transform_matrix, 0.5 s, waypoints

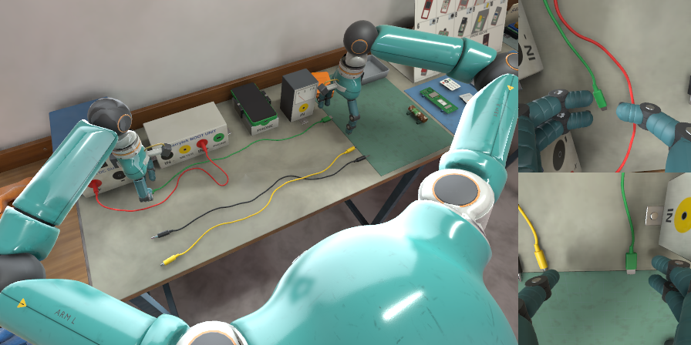R 469 -332 918, 1 1 -100, 100 -7 1, 100, tips 0 -59 146, 12 58 146, -12 57 146. L 531 203 901, 0 -1 -100, -96 29 0, 22, tips 0 20 129, 12 -19 131, -12 -19 131. Base. Camera 48 191 1531, 49 -31 -82, -53 -85 0
right matrix: 0.066 0.998 0.014 0.469 0.998 -0.066 0.009 -0.332 0.010 0.013 -1.000 0.918; gripper: 0.100; thumb: 0.000 -0.059 0.146; index: 0.012 0.058 0.146; middle: -0.012 0.057 0.146
left matrix: -0.292 -0.957 -0.001 0.531 -0.956 0.292 -0.011 0.203 0.011 -0.002 -1.000 0.901; gripper: 0.022; thumb: 0.000 0.020 0.129; index: 0.012 -0.019 0.131; middle: -0.012 -0.019 0.131
base: 0.000 0.000 0.000

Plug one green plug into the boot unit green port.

right matrix: 0.065 0.998 0.014 0.470 0.998 -0.066 0.010 -0.328 0.010 0.013 -1.000 0.878; thumb: 0.000 -0.058 0.145
left matrix: -0.298 -0.955 -0.001 0.539 -0.955 0.298 -0.012 0.203 0.012 -0.002 -1.000 0.857; thumb: 0.000 0.021 0.130; index: 0.012 -0.020 0.131
